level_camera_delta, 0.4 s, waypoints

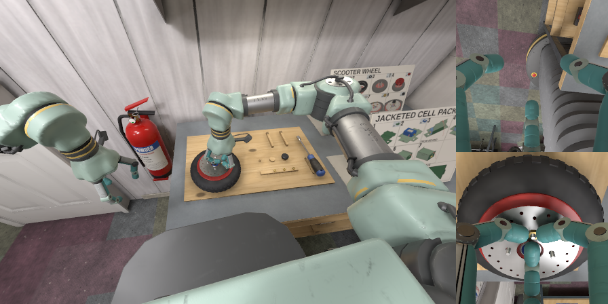R -21 488 364, 0 100 0, -38 0 -93, 11, tips 0 -13 133, 12 7 132, -12 7 132. L -314 415 228, 0 100 1, 70 0 71, 70, tips 0 43 147, 37 -21 147, -37 -21 147. Base. Head -13 49. Camera 564, 0 76 65, 100 0 0

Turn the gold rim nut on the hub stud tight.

R500501500500500500489t500509496i491495495m509495495 L500500500500500500501i500500500m500500500 B500500500
